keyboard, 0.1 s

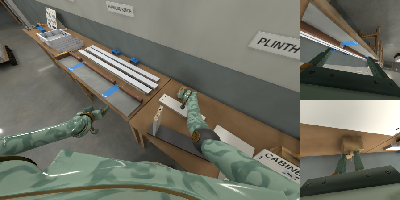R 267 608 525, 12 68 72, -99 0 16, 22. L -322 525 337, -8 57 82, -99 2 -11, 110. Base. Head 9 53. Camera 671, 0 79 61, 100 0 0

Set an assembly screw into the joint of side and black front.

R> x22
